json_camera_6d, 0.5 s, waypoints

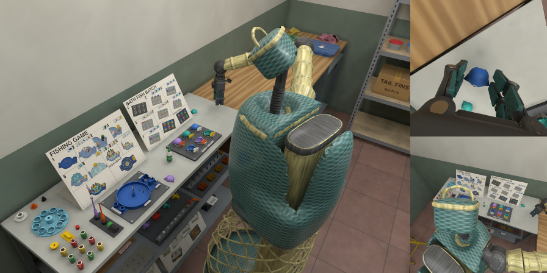R 87 -238 2043, -3 79 61, 19 61 -77, 57. Camera 1137, 3 -79 -61
{"arm": {"position": [0.087, -0.238, 2.043], "rotation": [0.981, -0.091, 0.168, 0.189, 0.607, -0.772], "gripper": 0.057}}

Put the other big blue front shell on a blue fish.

{"arm": {"position": [0.025, -0.155, 1.896], "rotation": [0.992, 0.097, -0.079, -0.121, 0.600, -0.790], "gripper": 0.047}}
